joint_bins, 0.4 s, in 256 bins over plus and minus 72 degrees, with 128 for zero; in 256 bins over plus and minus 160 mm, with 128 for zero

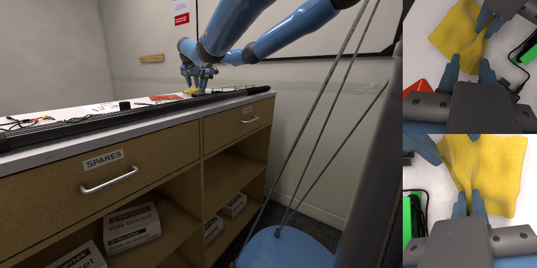R joints 11 58 44 18 -103 -100, 722 -272 920, 4 29 -96, 100 4 5, 10. L joints -28 58 45 18 -76 -42, 711 -191 957, 27 -48 -84, -92 -37 -9, 34. Torso joints 598. Camera -40 567 1041, 64 -69 -34, -74 -67 -2

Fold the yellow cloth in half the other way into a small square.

126 126 146 127 121 135 18 136 120 159 136 104 131 184 128
